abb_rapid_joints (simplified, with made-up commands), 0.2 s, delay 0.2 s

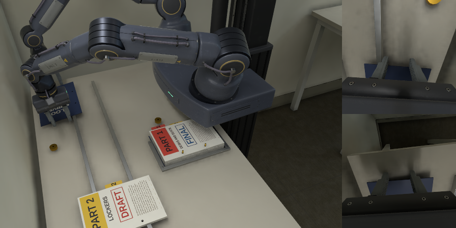R joints 17 59 4 74 -32 54 -81, 538 -317 768, -12 -1 -99, -99 5 12, 46. L joints -19 85 16 48 -35 68 -49, 548 -82 767, -12 2 -99, 99 -4 -13, 46. Torso joints 518. Base. Camera 540 849 1510, -32 -69 -65, -91 42 0
T_ROB_R: MoveAbsJ [17.2,58.7,4.1,73.7,-31.5,53.8,-80.9], v10, fine, tool0;
T_ROB_R: g_MoveTo 46.4;
T_ROB_L: MoveAbsJ [-18.9,84.7,15.6,48.2,-35.0,68.0,-49.4], v10, fine, tool0;
T_ROB_L: g_MoveTo 45.9;
Set_torso [518.0];
Set_base [0.0,0.0,0.0];

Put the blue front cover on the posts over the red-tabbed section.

T_ROB_R: MoveAbsJ [16.2,54.7,5.1,75.3,-30.3,56.5,-80.9], v150, fine, tool0;
T_ROB_L: MoveAbsJ [-19.5,80.9,16.4,50.1,-33.9,69.8,-49.0], v150, fine, tool0;
T_ROB_L: g_MoveTo 45.8;
